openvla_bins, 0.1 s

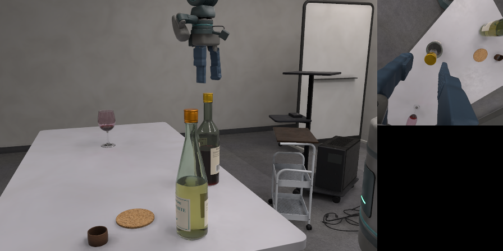R 43 -143 1009, 1 98 21, -69 16 -70, 56. Camera 417, -1 -98 -21

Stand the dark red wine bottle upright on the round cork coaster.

129 134 129 128 128 128 158
